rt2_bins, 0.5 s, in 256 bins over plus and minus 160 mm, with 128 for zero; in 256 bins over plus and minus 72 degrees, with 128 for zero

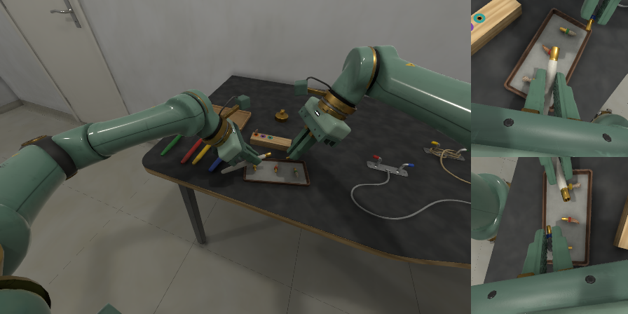R 592 63 101, -25 37 -90, 83 56 0, 9. L 566 153 67, 43 -54 -73, -78 -63 0, 12. Camera 226 37 414, 64 32 -70, 45 -89 0

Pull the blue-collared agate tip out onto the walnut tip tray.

0 133 127 111 149 141 113 255 140 189 123 134 138 158 255
